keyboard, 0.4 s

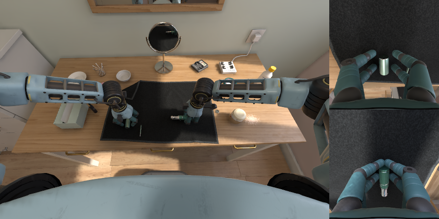R 123 597 294, -7 100 0, 0 0 -100, 0, tips 19 -6 131, 19 8 132, -19 19 131, -19 -19 132. L -179 594 274, 0 100 -1, 100 0 0, 33, tips 19 25 131, 19 -25 131, -19 -25 131, -19 24 131. Base. Head 0 60. Camera 617, 0 87 49, 100 0 0

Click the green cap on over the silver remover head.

R> thumb 0 8 -4 index 0 -12 -6 middle 0 -12 -4 ring 0 12 -4 L> f1 x14 thumb 0 -4 0 index 0 4 0 middle 0 5 -1 ring 0 -5 -1
